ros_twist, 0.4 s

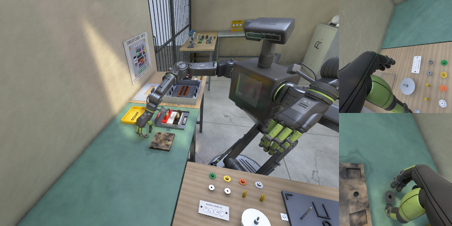R 662 -162 883, 1 0 -100, 97 25 0, 38, tips 15 20 124, 24 73 125, 6 73 125, -10 40 66, -21 39 60. L 337 372 1171, 0 0 -100, -100 0 0, 96, tips 15 12 123, 21 -106 124, 4 -106 125, -13 -107 122, -28 -104 102. Base. Camera 739 587 1537, -25 -78 -58, -93 36 -8

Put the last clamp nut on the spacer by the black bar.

right_twist: {linear: {x: -0.002, y: 0.002, z: -0.022}, angular: {x: 0.00, y: 0.00, z: 0.00}}
right_gripper: {position: 0.038}
right_thumb: {thumb_x: 0.000, thumb_y: 0.000, thumb_z: 0.000}
right_index: {index_x: 0.000, index_y: 0.000, index_z: 0.000}
right_middle: {middle_x: 0.000, middle_y: 0.000, middle_z: 0.000}
right_ring: {ring_x: 0.000, ring_y: 0.000, ring_z: 0.000}
right_little: {little_x: 0.000, little_y: 0.000, little_z: 0.000}
left_twist: {linear: {x: 0.000, y: 0.000, z: 0.000}, angular: {x: 0.00, y: 0.00, z: 0.00}}
left_gripper: {position: 0.096}
left_thumb: {thumb_x: 0.000, thumb_y: 0.000, thumb_z: 0.000}
left_index: {index_x: 0.000, index_y: 0.000, index_z: 0.000}
left_middle: {middle_x: 0.000, middle_y: 0.000, middle_z: 0.000}
left_ring: {ring_x: 0.000, ring_y: 0.000, ring_z: 0.000}
left_little: {little_x: 0.000, little_y: 0.000, little_z: 0.000}
cmd_vel: {linear: {x: 0.000, y: 0.000}, angular: {z: 0.000}}
